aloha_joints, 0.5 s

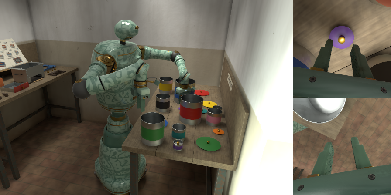R joints 68 76 -45 120 143 -136 43, 384 -375 1066, 1 0 -100, 77 -64 0, 33. L joints 89 40 -103 102 106 -87 54, 466 189 883, 1 0 -100, -58 -82 0, 33. Torso joints 338. Base. Camera 802 -1241 1537, -37 84 -39, 91 41 1
[1.558, 0.703, -1.800, 1.775, 1.842, -1.525, 0.940, 0.30, 1.181, 1.319, -0.793, 2.098, 2.497, -2.378, 0.749, 0.30, 0.338, 0.000, 0.000, 0.000]

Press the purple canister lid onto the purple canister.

[1.477, 0.684, -1.807, 1.722, 1.755, -1.461, 0.906, 0.30, 1.182, 1.319, -0.795, 2.097, 2.498, -2.379, 0.750, 0.30, 0.338, 0.000, 0.000, 0.000]
